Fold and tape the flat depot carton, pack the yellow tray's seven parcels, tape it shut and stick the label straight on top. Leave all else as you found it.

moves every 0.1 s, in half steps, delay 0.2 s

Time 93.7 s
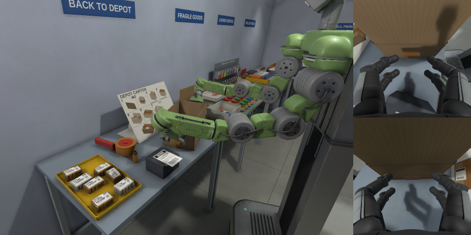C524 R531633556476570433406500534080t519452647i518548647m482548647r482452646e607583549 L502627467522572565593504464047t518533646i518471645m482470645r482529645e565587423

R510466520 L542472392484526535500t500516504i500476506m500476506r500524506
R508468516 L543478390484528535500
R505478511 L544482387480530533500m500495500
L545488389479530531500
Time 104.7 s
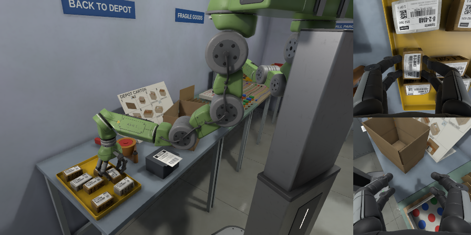C524 R574597561436571471458500591080t519452647i518548647m482548647r482452646e619551503 L434645421500600500431500428040t518527646i518471646m482472646r482528646e509583403

L509404523501506502500
L519394542501512502500
L523388556501514502500
L525390564501516502500
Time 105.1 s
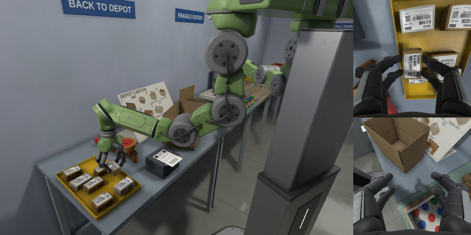C524 R574597561436571471458500591080t519452647i518548647m482548647r482452646e619551503 L435633423500600501430500429040t518527646i518471646m482472646r482528646e509580403

L528396569501518502500
L532400576503520501500
L540408581503520501500
L547418586503522501500
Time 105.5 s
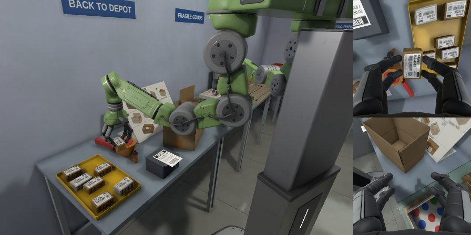C524 R574597561436571471458500591080t519452647i518548647m482548647r482452646e619551503 L440610437497600501422498438040t518527646i518471646m482472646r482528646e510570407

L558434591502524499500
L564448597502524499500
L570462600502526499500
L574474598502526499500e509480539
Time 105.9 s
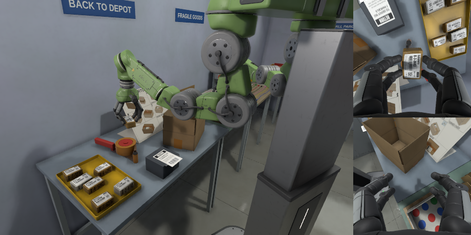C524 R574597561436571471458500591080t519452647i518548647m482548647r482452646e619551502 L450593455497600503413498451040t518527646i518471646m482472646r482528646e511558413

L578484598501526497500e510490543
L580490597501526497500
L583492595499528498500
L586494591499528498500
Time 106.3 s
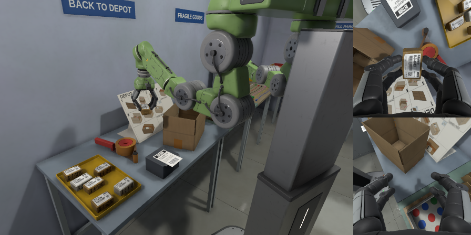C524 R574597561436571471458500591080t519452647i518548647m482548647r482452646e619551502 L465587476497600503405499468040t518527646i518471646m482472646r482528646e514554421

L591498588499528498500
L593504584499528498500
L593506579499528498500
Re499502503 L596508577501528497500e525482553
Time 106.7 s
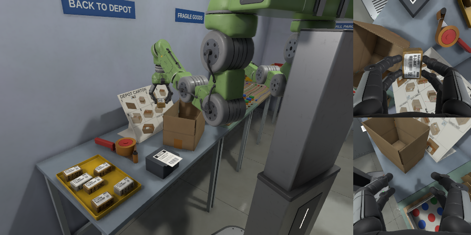C524 R574597561436571471458500591080t519452647i518548647m482548647r482452646e619551502 L484586497499600501401499488040t518527646i518471646m482472646r482528646e518551431

L597512575501530497500
Re499502503 L598516569499532498500e531486551
L601522563500532500500
L598530557502530499500
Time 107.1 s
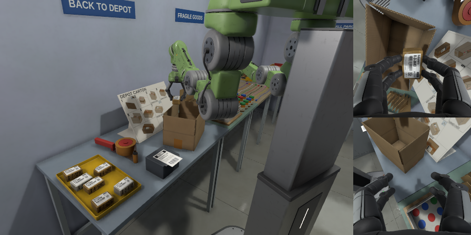C524 R574597561436571471458500591080t519452647i518548647m482548647r482452646e619551502 L505588514500600500400500510040t518527646i518471646m482472646r482528646e524548442

L577564542502524499500
L547596523503516501500
L520618506504508500500
L502624499
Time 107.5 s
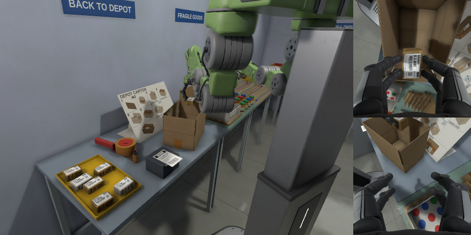C524 R574597562436571471458500591080t519452647i518548647m482548647r482452646e619551502 L525596526500600498405500531040t518527646i518471646m482472646r482528646e531549451

L495624496502500499500
L495620496
L496608498
L495594496
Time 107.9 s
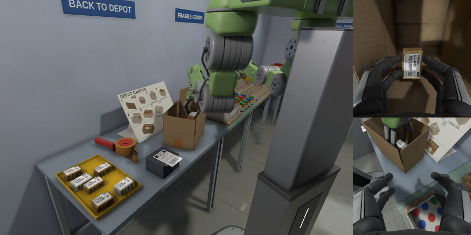C524 R574597561436571471458500591080t519452647i518548647m482548647r482452646e619552502 L528622528500600499406501534040t518527646i518471646m482472646r482528646e532561451

L495566496
L496542493
L495518496
hold
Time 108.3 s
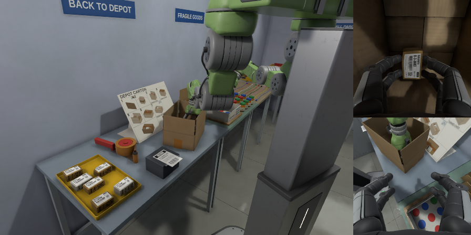C524 R574597562435571471458500591080t519452647i518548647m482548647r482452646e619551502 L528642528500600499406501534040t518527646i518471646m482472646r482528646e532567452

hold
hold
hold
hold
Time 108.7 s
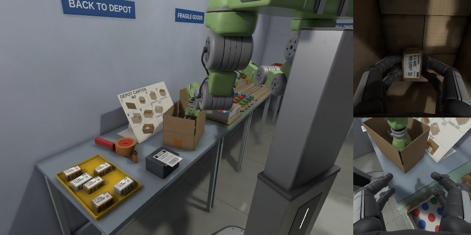C524 R574597561436571470458500591080t519452647i518548647m482548647r482452646e619551502 L528644528500600499406500534040t518527646i518471646m482472646r482528646e532568452

hold
L497498495
hold
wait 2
Lt500496499i500507499m500507499r500493499
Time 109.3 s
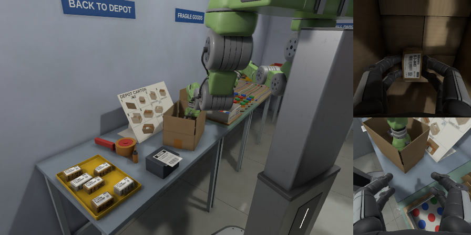C524 R574597561436571471458500591080t519452647i518548647m482548647r482452646e619551502 L527644527500600499406500534040t518527646i518471646m482472646r482528646e532568451

L501500497t500499500i500501500m500501500r500499500
Lt500501500i500499500m500499500r500501500
L500496496t500501500i500498500m500498500r500501500
L500492496t500502500i500498500m500498500r500502500
L499484498t500503500i500497500m500498500r500502500
L494456501t500509500i500492500m500492500r500508500
L488428500t500513500i500487500m500487500r500513500
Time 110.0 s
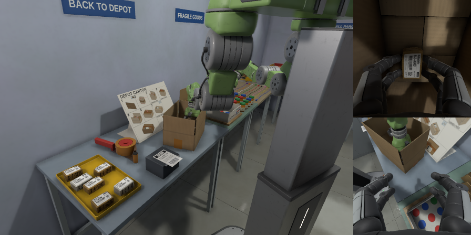C524 R574597561436571471458500591080t519452647i518548647m482548647r482452646e619551502 L527644527500600499406500534045t518529647i518469646m482470647r482530647e532568451

L488398500t500512500m500488500r500512500
L490378499
L495368499
L492368495
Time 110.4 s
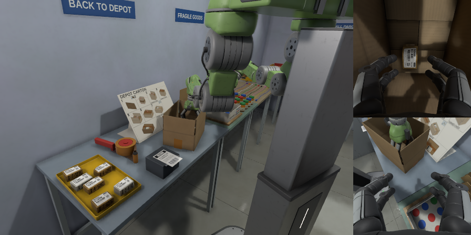C524 R574597562435570470458500591080t519452647i518548647m482548647r482452646e619551502 L526630528500600500406500534068t518542647i518458647m482459647r482541647e532564450

L472386482499492498500
L447412467499484498500
L418452447497476499500
L400484432497472499500
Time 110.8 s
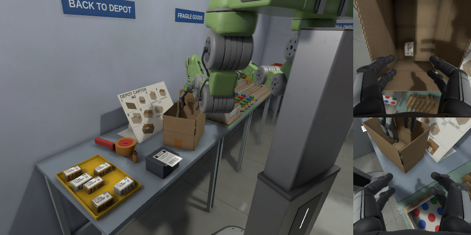C524 R574597561435570470458500591080t519452647i518548647m482548647r482452646e619551502 L523603527500600501405500532073t518544647i518456646m482456647r482544647e530553450

L395498423497470499500e461516456
L396500421498470501500e464518456
Re499502503 L398500417498470501500e469510453
L401498415498470501500
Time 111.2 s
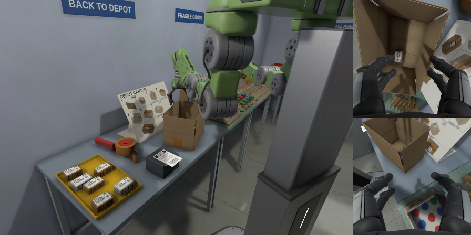C524 R574597561435570470458500591080t519452647i518548647m482548647r482452646e619552502 L504597515501600500401501513073t518544647i518456646m482456647r482544647e523553442

L405500413498472501500
L407500409500474500500
L408500406500474500500
L410500405498474501500
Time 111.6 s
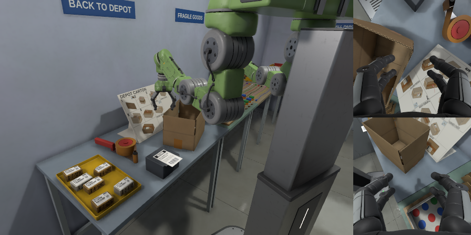C524 R574597561435570470458500591080t519452647i518548647m482548647r482452646e619552502 L482597497501600500400501491073t518544647i518456646m482456647r482544647e517554431

L413500403498474501500
L415502399498474501500
L420504399498474501500
L422506398498474501500
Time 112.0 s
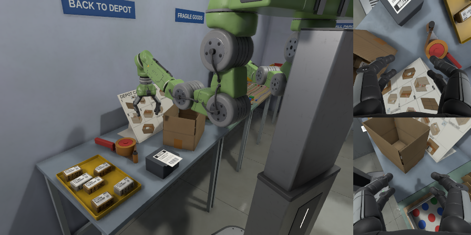C524 R574597561435570470458500591080t519452647i518548647m482548647r482452646e619552502 L463597477501600501404501472073t518544647i518456646m482456647r482544647e512555422

L423506397498474501500e473510472
Re499492503 L427510395498474501500e470516474
L431518394498474501500
L435526392498474501500
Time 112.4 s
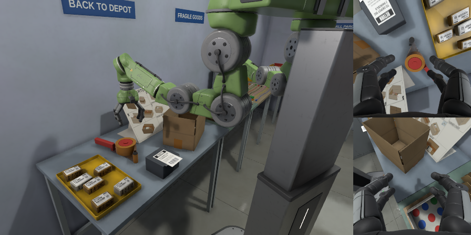C524 R574597561435571471458500591080t519452647i518548647m482548647r482452646e619552502 L446599456501600501411501455073t518544647i518456646m482456647r482544647e507556415

L439536392499474503500
L445544393499474503500
L450552395498474501500
L455562399498474501500
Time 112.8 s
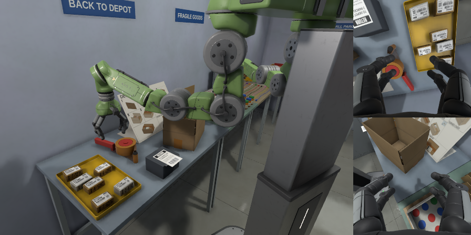C524 R574597561436571471458500591080t519452647i518548647m482548647r482452646e619551502 L431604433501600501422501438073t518544647i518456646m482456647r482544647e501560408

L460574407499476503500
L467584419499480503500
L482586450499488503500
L493578481
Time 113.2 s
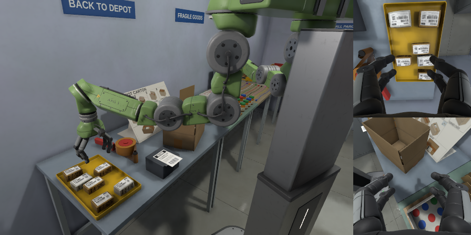C524 R574597561436571471458500591080t519452647i518548647m482548647r482452646e619551503 L421617412501600501435502424073t518544647i518456646m482456647r482544647e496566402

L501546497
L503514501
hold
L503498501498500501500
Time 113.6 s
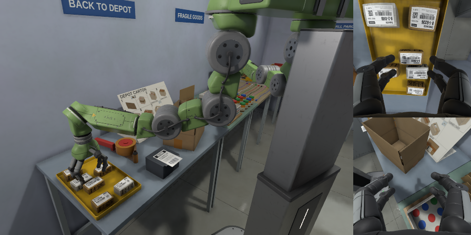C524 R574597561436571471458500591080t519452647i518548647m482548647r482452646e619551503 L418633405501600501439501421073t518544647i518456646m482456647r482544647e495571399

hold
hold
hold
hold
